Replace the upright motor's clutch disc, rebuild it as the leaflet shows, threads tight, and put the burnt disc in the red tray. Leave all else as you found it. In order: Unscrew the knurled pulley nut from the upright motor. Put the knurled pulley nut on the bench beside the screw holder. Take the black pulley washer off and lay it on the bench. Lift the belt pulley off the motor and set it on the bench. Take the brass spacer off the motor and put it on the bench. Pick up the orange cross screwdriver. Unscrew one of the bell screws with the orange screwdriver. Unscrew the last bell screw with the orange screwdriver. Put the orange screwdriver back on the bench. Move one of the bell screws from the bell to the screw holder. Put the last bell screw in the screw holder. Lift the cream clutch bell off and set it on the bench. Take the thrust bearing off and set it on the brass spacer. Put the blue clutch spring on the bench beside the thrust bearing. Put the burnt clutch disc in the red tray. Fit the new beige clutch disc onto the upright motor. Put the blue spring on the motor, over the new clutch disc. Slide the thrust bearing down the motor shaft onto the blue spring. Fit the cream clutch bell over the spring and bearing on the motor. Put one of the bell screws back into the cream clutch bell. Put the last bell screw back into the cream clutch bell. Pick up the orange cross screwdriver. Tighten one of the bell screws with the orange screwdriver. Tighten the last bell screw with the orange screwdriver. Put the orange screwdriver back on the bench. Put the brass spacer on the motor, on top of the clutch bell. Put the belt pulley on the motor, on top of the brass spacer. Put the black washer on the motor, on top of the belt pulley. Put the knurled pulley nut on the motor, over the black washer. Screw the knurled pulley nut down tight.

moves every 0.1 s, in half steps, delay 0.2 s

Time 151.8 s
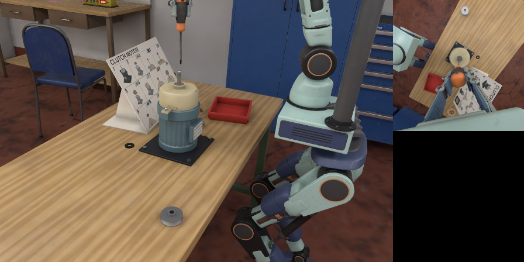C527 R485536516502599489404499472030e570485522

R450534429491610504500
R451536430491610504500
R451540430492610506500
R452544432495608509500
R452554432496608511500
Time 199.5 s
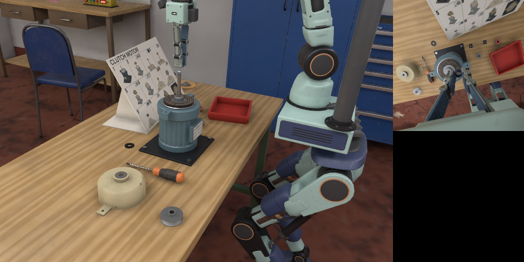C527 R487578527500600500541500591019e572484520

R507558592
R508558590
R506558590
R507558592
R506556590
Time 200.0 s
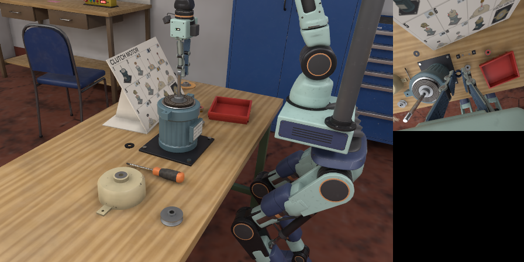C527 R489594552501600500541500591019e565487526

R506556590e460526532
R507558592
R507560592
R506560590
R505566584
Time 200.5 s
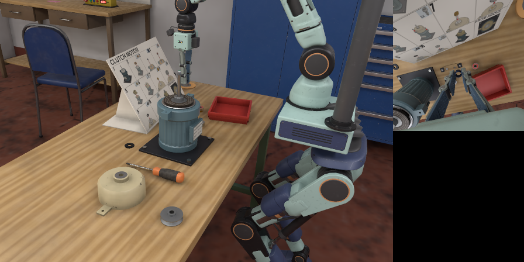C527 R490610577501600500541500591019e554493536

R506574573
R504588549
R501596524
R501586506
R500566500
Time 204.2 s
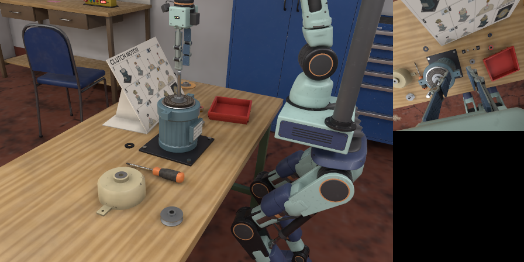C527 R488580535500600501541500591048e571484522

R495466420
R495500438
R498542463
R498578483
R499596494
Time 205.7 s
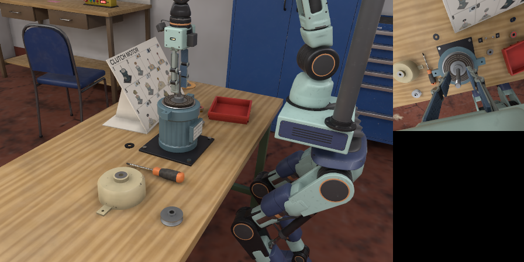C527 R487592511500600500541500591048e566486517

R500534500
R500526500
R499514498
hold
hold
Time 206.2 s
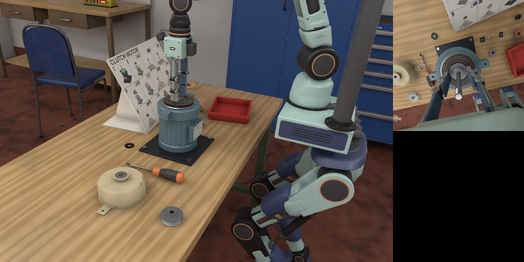C527 R486600511500600500541500591048e563487517

R501500502500500500460
R501500502500500500460
R500500500500500500460
R500500500500500500464
hold
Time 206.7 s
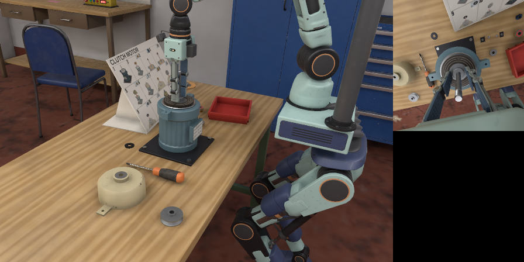C527 R487600511500600500541500591035e563487517

hold
hold
hold
R500484500
R500462500
R500432500
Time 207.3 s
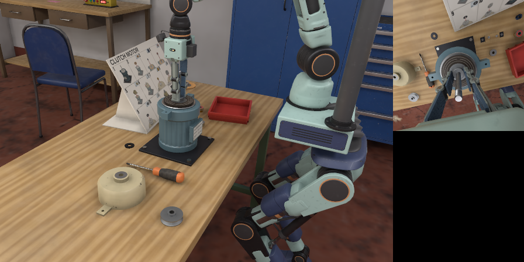C527 R487600511500600500541500591031e563487517

R497406499
R497392499
R501394502
R507410510
R518432524
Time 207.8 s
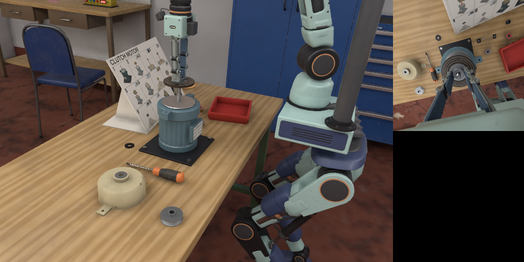C527 R487581511500600500541500591031e570485517

R533476546
R546514564
R555538573
R560546578
R558548579
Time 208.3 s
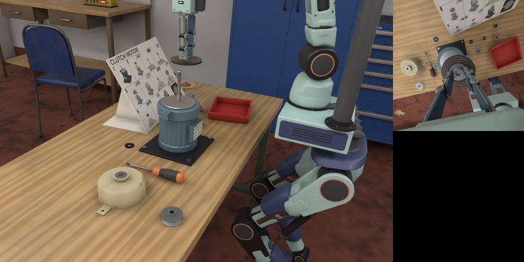C527 R493569520500600500541500591031e580482519

R558548579
R560548578
R560548578
R560548580
R557548577
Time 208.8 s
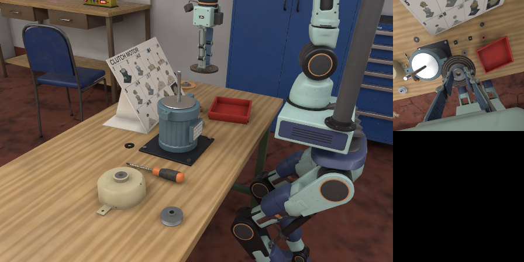C527 R509582542500600500541501591031e588481521

R557548577
R560548578
R560546578
R557548577
R556556575
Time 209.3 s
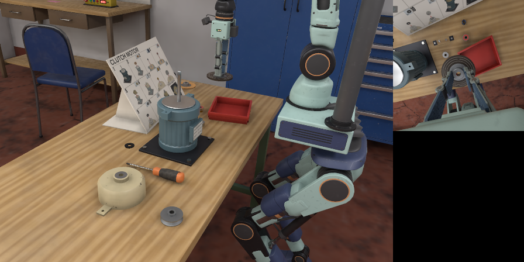C527 R525596564500600500541501591031e589481524

R553564568
R539576550
R525582533
R512568516e444520531
R504546505e460514519
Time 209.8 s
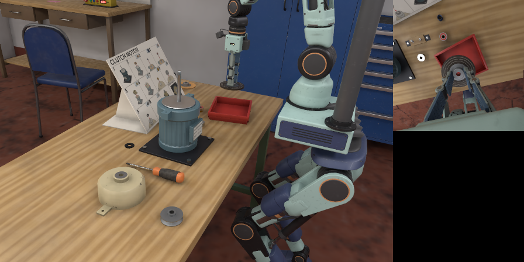C527 R539613583500600500541501591031e579483532

R500520500
R500506500
hold
hold
hold
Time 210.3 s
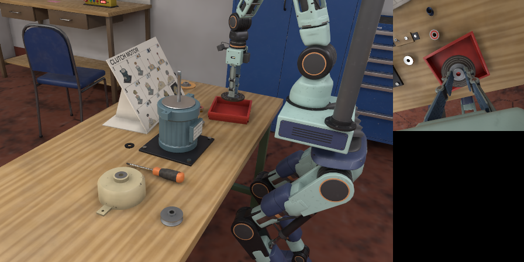C527 R540624585500600500541500591031e570486537

hold
R499510498
R500526496
R502548495
R501560497
R502556499
R502544499
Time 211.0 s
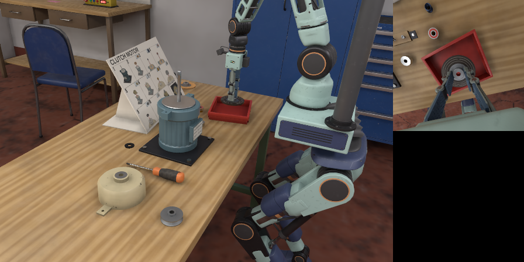C527 R540630584500600500541500591031e566489540

R500530500
R500520500
R500510500
hold
hold
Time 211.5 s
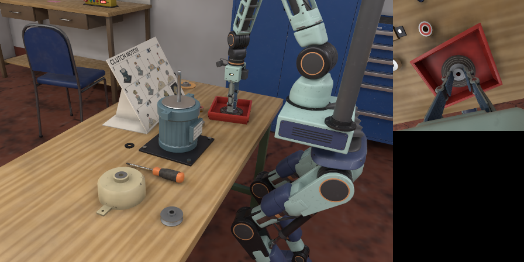C527 R540641584500600500541500591031e559494547

R500500500500500500516
hold
hold
hold
hold
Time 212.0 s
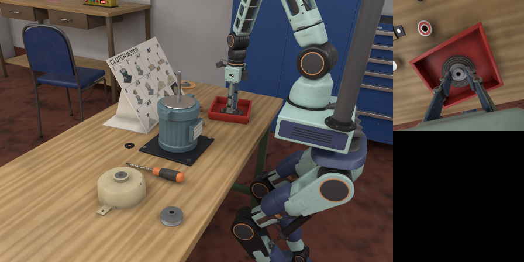C527 R541642584500600500541500591047e559494548

hold
R500492500
R500476500
R497456504500502500500
R492438511
R480442532500506500500
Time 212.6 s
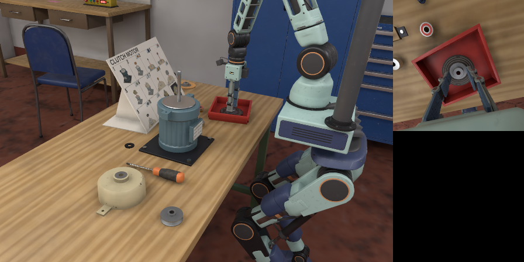C527 R541638584500600500541500591047e560493546

R462468560501510502500
R450492580501514502500
R443500589502516504500
R440500593503516505500
R441500595503516505500
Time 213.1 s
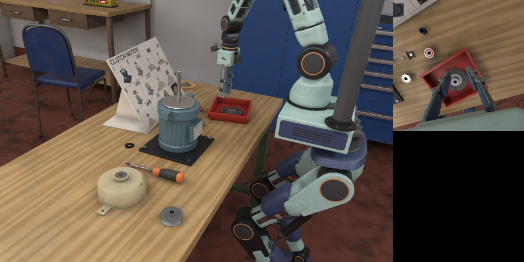C527 R531628598499600501549500587047e561492545

R439500596504516505500
R439502594504516505500
R440502593504516505500
R441502595504516505500
R441500595507516505500
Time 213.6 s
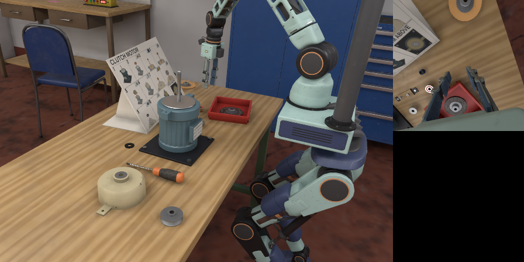C527 R515628623496600503562500579047e550504557

R441500595507516505500e466566541
R440500593504516505500
R439502594504516505500
R444504591507516505500
R451512579506514504500
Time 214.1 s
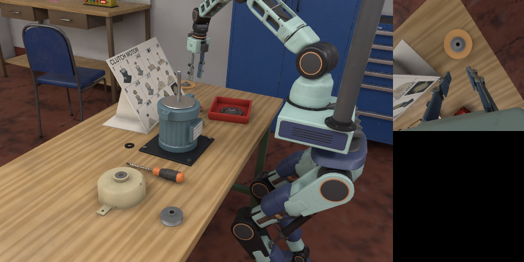C527 R498629649494600507573500568047e540522570

R465522557504510503500
R482532531
R492524511
R497512504504500503500
hold
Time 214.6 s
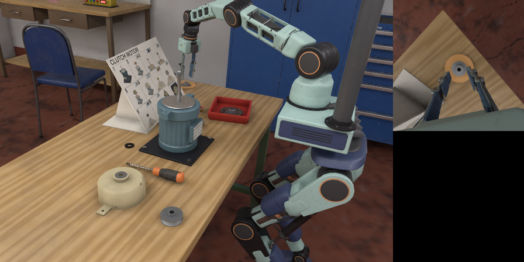C527 R489634663493599510579500562047e538546582

hold
hold
R501508502
R501520502
R501530502
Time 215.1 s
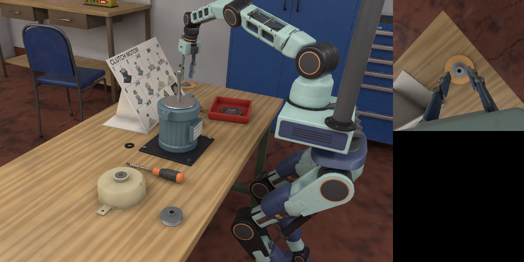C527 R489635664492599511579500561047e538545582

R501532502
R500522500
R500512500
hold
hold
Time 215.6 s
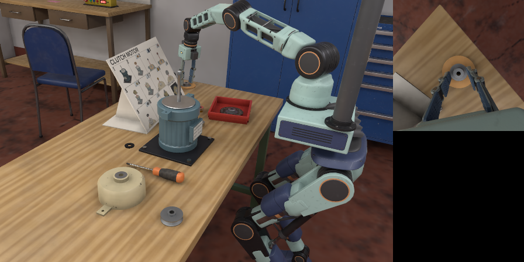C527 R489641664492599511579500561047e538549583

R500500500500500500460
R500500500500500500460
R500500500500500500460
R500500500500500500461
hold
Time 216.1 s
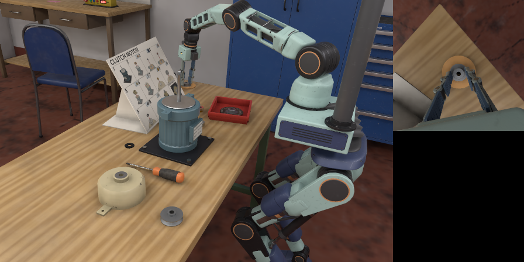C527 R489642664492599511579500562033e538549583

hold
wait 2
R500484500
R501462497
R499430489
R499406479500498500500
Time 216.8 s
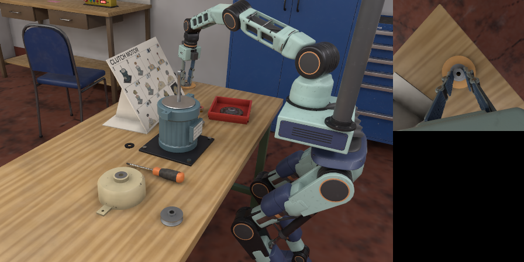C527 R489641664492599511579500561031e538548583

R500402458500496500500
R498412436500494500500
R496426418499494498500
R497440406499492498500
R498452399499490498500e507422421
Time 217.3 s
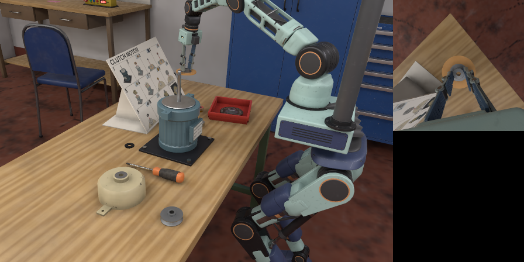C527 R489619655490599511577500564031e539529574

R498456394497490499500
R496458395497490499500
R497460397499490498500
R496460395499490498500
R496458395499492498500
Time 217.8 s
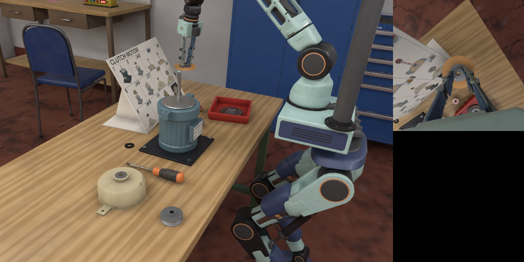C527 R489606628490599510571500570031e543507553

R497458397497492499500
R497460397497490499500
R496458395499490498500
R496458395500490500500
R497460397498490501500
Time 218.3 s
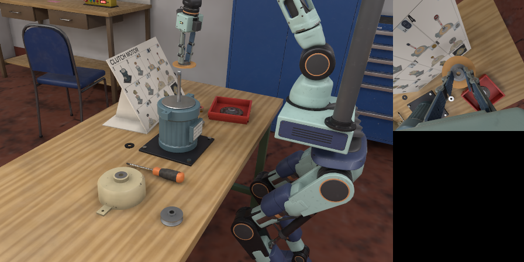C527 R488595599489599509565500576031e554493535

R497460397497490499500
R496458395499490498500
R496458395499492498500
R497458397498492501500
R497460397498490501500
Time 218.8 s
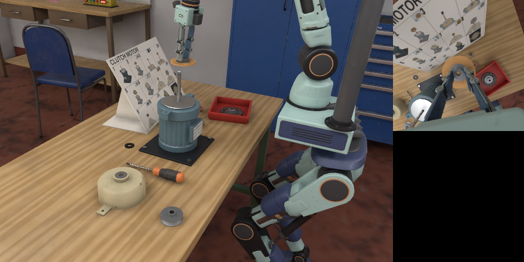C527 R488584571489599509558499582031e568486524

R499460396499490498500
R496460395499490498500
R495460393497490499500
R497458397498490501500
R497460397498490501500
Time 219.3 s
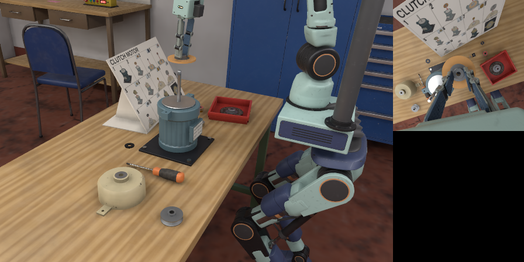C527 R487573542488599508550499586031e579482519

R498464399500490500500
R498490417499492498500
R499516438497494499500
R497532466
R500534487
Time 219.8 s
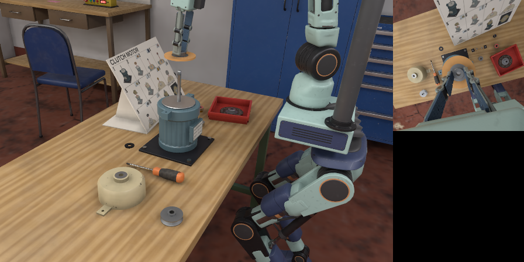C527 R487564516488599507543499590031e582482516

R499522498
R500506500
hold
hold
R501508502
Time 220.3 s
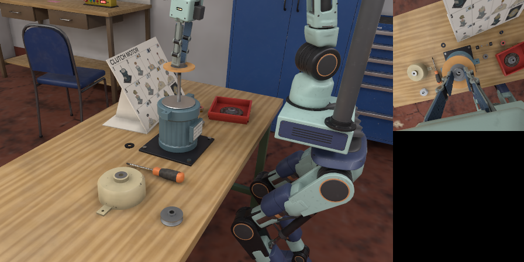C527 R487571511488599505541500591031e581482515

R502518504
R502520504
R501516502
hold
R500502500
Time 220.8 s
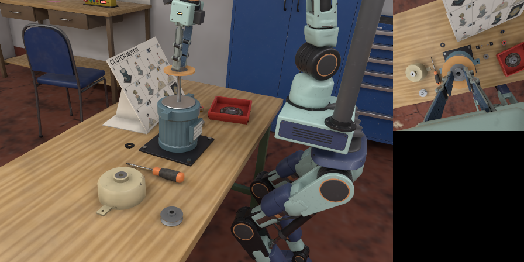C527 R487574511488599505541500591031e580482515

hold
hold
R500510500
R500524500
R500544500
R501560502
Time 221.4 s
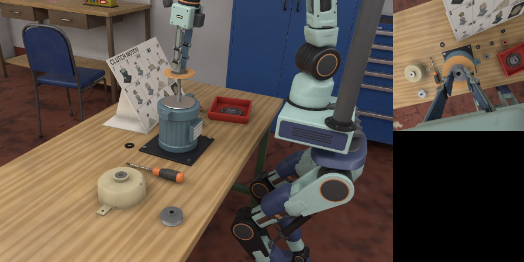C527 R487577511488599505541500591031e580482515

R501566502
R501566502501500502500
R501562502
R501552502e475506485
R501536502e480506485
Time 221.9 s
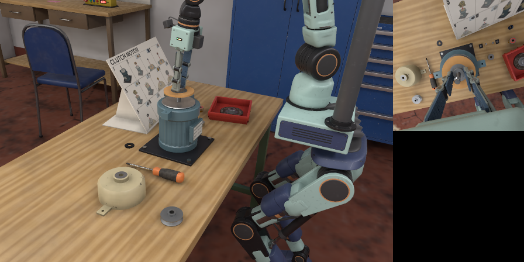C527 R487593511487599505541500591031e574484514

R501522502
R501510502
hold
hold
R501506502500500500516
hold
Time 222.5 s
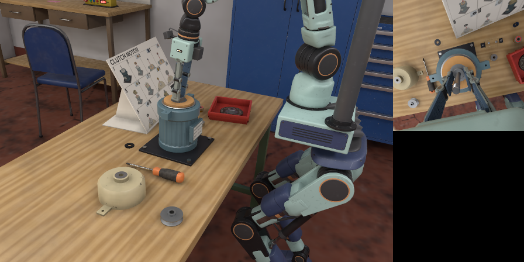C527 R487600511487599506541500591031e571485512

R500502500
hold
R500492500
R500476500
R499450498
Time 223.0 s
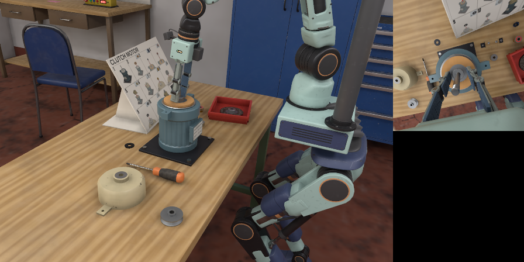C527 R487600511487599506541500591047e570485512

R501422497
R500400500
R500392500
R500408509501500497500
R500432522
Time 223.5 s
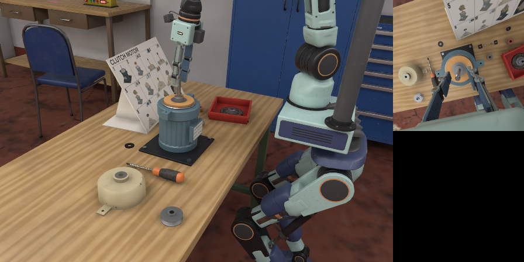C527 R487584511486599506541501591047e578483514

R501470544498500496489
R503512567
R504544582498500496500
R505558589498500496500
R506560590500500496500
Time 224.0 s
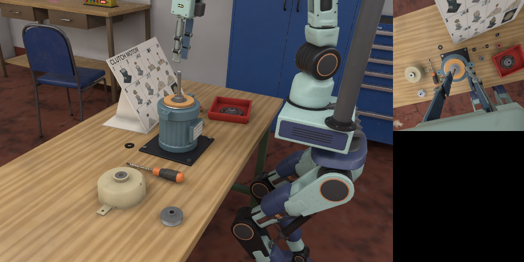C527 R487571520488599505541500591036e581482517

R506560590500500496500
R506560590498500496500
R507560592498500496500
R507560592
R506560590499500498500
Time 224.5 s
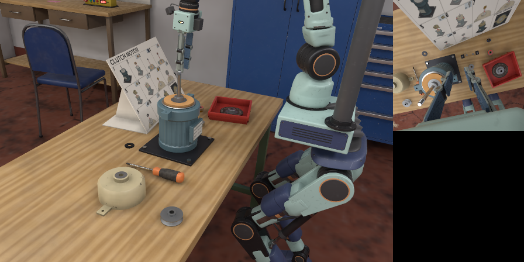C527 R489587545493600503541500591036e572484519

R506558590498502496500
R505560593500502496500
R506560590500500496500
R506560590
R505564589499500498500e446542546
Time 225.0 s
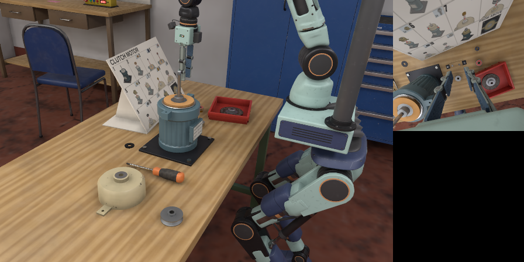C527 R490603570496600501541500591036e557490527

R506570581498500496500
R503578567
R503586547
R502582528502500499500
R500560509
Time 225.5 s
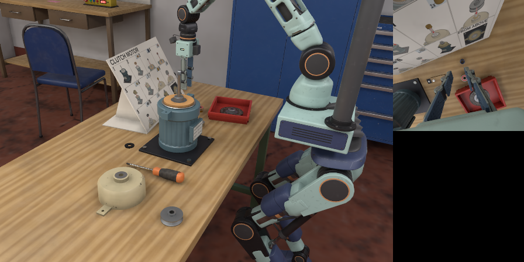C527 R491622593500600499541501591036e542503541

R500532500
R502512499
hold
hold
hold
